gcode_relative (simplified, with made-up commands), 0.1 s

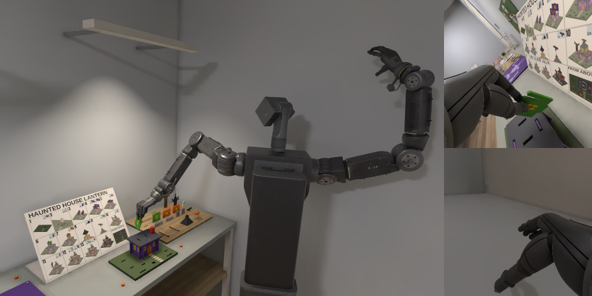R 130 -360 960, 96 28 -6, -8 45 89, 81, tips 13 -10 103, 18 89 104, 3 90 105, -11 90 102, -24 88 86. L 87 638 168, -25 18 -95, 75 -59 -31, 0, tips 13 -32 105, 14 -44 106, 5 -37 56, -9 -35 49, -18 -34 45. Base. Camera -1123 108 818, 97 11 -21, 12 -99 6

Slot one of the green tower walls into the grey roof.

T1 G91 G1 X-0.5 Y0.1 Z0.1
T2 G91 G1 X-5.4 Y-7.0 Z-0.9 A-3.2 B-0.2 C2.3 S0.0
